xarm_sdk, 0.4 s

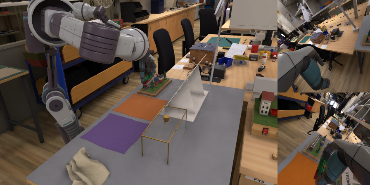R 456 -286 1032, 0 0 -100, 81 58 0, 92, tips 21 2 153, 34 115 155, 9 115 155. L 522 403 1128, 0 1 -100, -100 0 0, 35, tips 21 -20 153, 21 -96 155, 9 -54 93. Base. Camera -97 -1350 1506, 38 82 -44, 90 -44 -3
right.set_servo_cartesian([456.4, -286.1, 1031.5, -179.9, -0.2, 125.5])
right.set_gripper_position(657)
right.move_thumb(21.1, 2.3, 153.2)
right.move_index(34.3, 114.7, 154.7)
right.move_middle(9.1, 114.6, 154.6)
left.set_servo_cartesian([522.4, 403.0, 1127.6, 179.9, 0.3, -89.9])
left.set_gripper_position(251)
left.move_thumb(21.3, -19.8, 152.8)
left.move_index(21.5, -96.2, 154.6)
left.move_middle(8.8, -54.4, 92.7)
base.move(0.0, 0.0, 0.0)

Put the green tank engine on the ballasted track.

right.set_servo_cartesian([492.5, -219.3, 1025.2, -180.1, -0.1, 125.5])
right.set_gripper_position(553)
right.move_thumb(20.9, 11.1, 153.6)
right.move_index(33.8, 111.2, 155.8)
right.move_middle(8.9, 109.9, 154.5)
left.set_servo_cartesian([522.0, 403.1, 1127.8, 179.9, 0.2, -89.9])
left.move_thumb(21.2, -19.8, 152.8)
left.move_index(21.8, -96.2, 154.6)
left.move_middle(8.8, -54.6, 91.9)
base.move(-0.1, -0.1, 0.0)
